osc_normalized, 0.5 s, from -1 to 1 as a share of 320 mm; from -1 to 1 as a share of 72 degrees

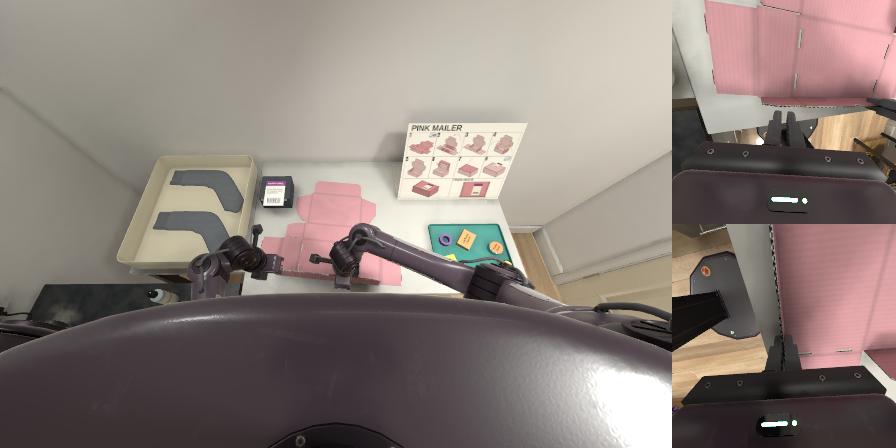R 320 -25 55, 0 0 -100, 99 -10 0, 3. L 332 188 101, 7 -24 -97, -12 -97 23, 7. Base. Head 0 63. Camera 113 0 856, 45 0 -89, 0 -100 0

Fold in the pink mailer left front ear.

[0.000, 0.001, 0.000, 0.000, 0.000, 0.000, 1.00, 0.019, 0.043, -0.128, -0.050, 0.037, -0.006, 0.99, 0.000, 0.000, 0.000, 0.000, 0.000]
